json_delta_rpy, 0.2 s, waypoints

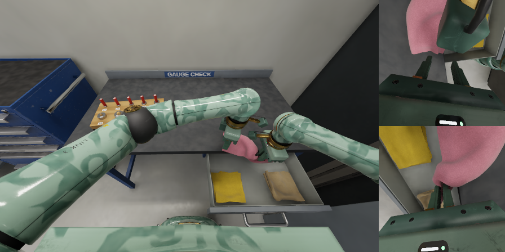R 378 -305 838, 0 0 -100, 100 -3 0, 8. L 421 -154 896, -1 0 -100, -94 35 1, 47. Base. Head 0 52. Camera 151 0 1342, 62 0 -79, 0 -100 0

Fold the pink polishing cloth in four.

{"right": {"position": {"x": 0.0, "y": 0.1, "z": 0.0}, "grip": 0.05}, "left": {"position": {"x": 0.3, "y": -2.2, "z": -4.5}, "rotation": {"roll": 0.0, "pitch": -0.5, "yaw": -0.5}, "grip": 0.40}}
